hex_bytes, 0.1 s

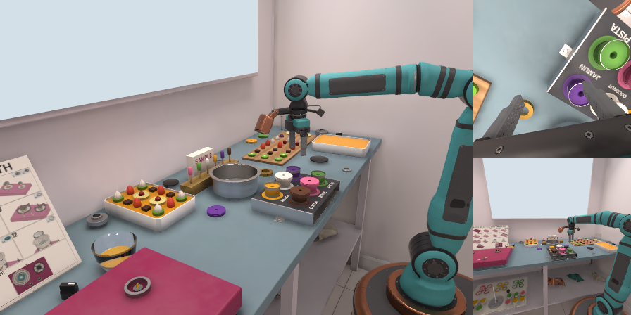R 220 388 1181, 4 100 1, 25 0 -97, 90. Base. Camera 524, -1 33 94, 100 2 0

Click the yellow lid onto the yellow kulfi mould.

83C6C381A81E82A7362DC800800800
